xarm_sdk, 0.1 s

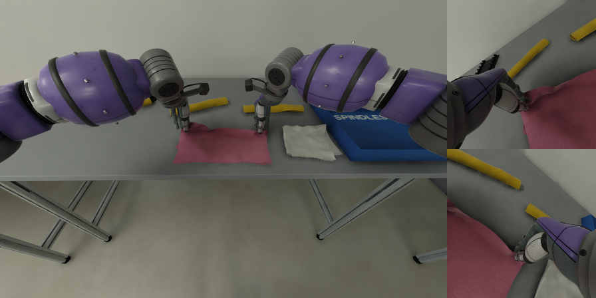R 631 -125 886, -26 0 -97, 97 2 -26, 0, tips 14 35 126, 22 48 125, 4 48 126, -13 47 122. L 610 125 913, -4 -1 -100, -98 -19 4, 0, tips 15 -36 126, 22 -50 126, 4 -51 126, -13 -47 122. Base. Head 0 46. Camera 187 0 1238, 70 0 -72, 0 -100 0
right.set_servo_cartesian([631.2, -125.3, 886.2, -165.1, -0.2, 91.4])
right.set_gripper_position(0)
right.move_thumb(14.5, 35.0, 125.7)
right.move_index(22.1, 48.1, 124.9)
right.move_middle(3.6, 47.8, 126.2)
right.move_ring(-12.7, 47.2, 121.7)
left.set_servo_cartesian([610.3, 124.8, 913.5, 177.5, -0.1, -79.2])
left.set_gripper_position(0)
left.move_thumb(15.1, -36.2, 126.0)
left.move_index(22.0, -50.4, 125.6)
left.move_middle(3.7, -51.1, 125.7)
left.move_ring(-12.9, -47.0, 121.8)
base.move(0.0, 0.0, 0.0)
head.move(0.0, 45.9)

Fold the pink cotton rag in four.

right.set_servo_cartesian([631.0, -125.5, 886.4, -165.1, -0.2, 91.4])
right.set_gripper_position(5)
right.move_thumb(16.2, 48.7, 121.7)
right.move_index(20.8, 42.7, 122.8)
right.move_middle(4.1, 43.7, 124.1)
right.move_ring(-12.7, 47.9, 121.6)
left.set_servo_cartesian([615.2, 125.0, 917.9, 177.2, 0.0, -80.2])
left.set_gripper_position(2)
left.move_thumb(16.0, -55.3, 119.9)
left.move_index(20.2, -41.7, 122.6)
left.move_middle(4.2, -46.8, 123.9)
left.move_ring(-12.9, -47.7, 121.8)
base.move(0.1, 0.1, 0.0)
head.move(0.0, 45.7)
